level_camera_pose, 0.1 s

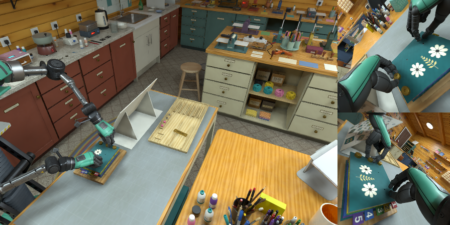R -356 895 714, 36 91 22, 75 -42 50, 3, tips 15 38 124, 23 56 126, 6 56 126, -10 40 66, -21 39 60. L -336 898 867, 2 100 1, -84 1 54, 10, tips 14 -35 124, 23 -63 126, 6 -56 123, -10 -41 57, -21 -40 52. Base. Camera 977, 1 61 79, 100 -1 0
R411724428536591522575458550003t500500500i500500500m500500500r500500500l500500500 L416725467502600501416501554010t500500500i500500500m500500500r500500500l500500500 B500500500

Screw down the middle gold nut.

R411726428536591521576458550015t500488503i500499500m500499500 L416725466502600501419500558000t501479492i498518494m500504498r500500499l500499499
